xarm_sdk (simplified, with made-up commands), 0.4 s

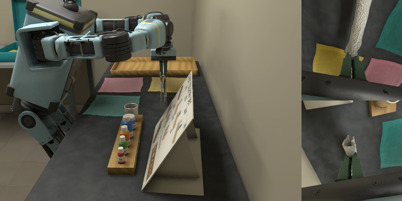R 527 -138 199, -1 0 -100, -100 0 1, 4. L 524 53 200, 2 -1 -100, -100 1 -2, 4. Base. Camera 501 -1404 624, -3 92 -40, 100 2 -2
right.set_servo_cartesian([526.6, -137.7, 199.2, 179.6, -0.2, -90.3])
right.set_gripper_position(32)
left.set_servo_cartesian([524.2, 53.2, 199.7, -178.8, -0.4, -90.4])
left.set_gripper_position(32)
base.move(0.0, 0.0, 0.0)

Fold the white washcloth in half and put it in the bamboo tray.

right.set_servo_cartesian([484.6, -133.2, 209.9, 179.4, -0.2, -90.3])
right.set_gripper_position(23)
left.set_servo_cartesian([481.7, 58.6, 210.6, -179.4, -0.1, -90.4])
left.set_gripper_position(14)
base.move(0.1, -0.1, 0.0)
